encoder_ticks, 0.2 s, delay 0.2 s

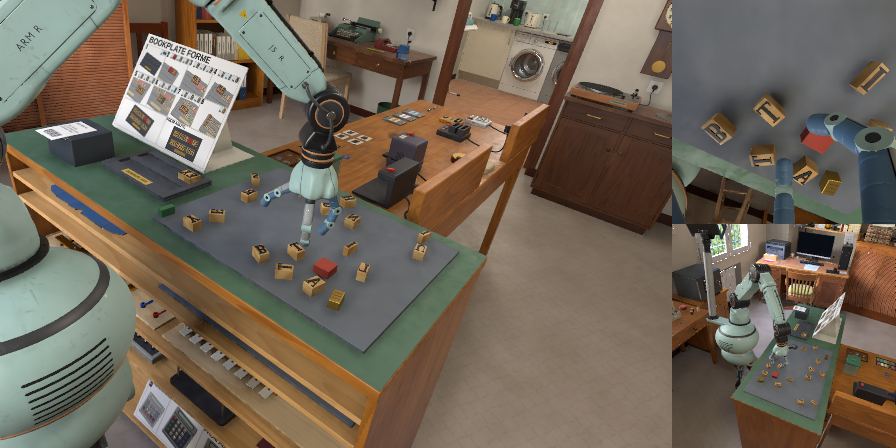R joints 124 41 97 9 47 48, -314 -444 938, 1 0 -100, -100 -2 -1, 101, tips 0 -111 126, 28 16 147, -28 16 146. Torso joints 276. Base. Camera -731 181 1412, 42 -75 -51, -81 -56 14
3456,2512,3152,2154,2584,2599,101,0,-111,126,28,16,147,-28,16,146,276,0,0,2048

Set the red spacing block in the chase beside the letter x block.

3494,2561,3110,2145,2577,2568,101,0,-111,126,28,16,146,-28,16,146,276,0,0,2048
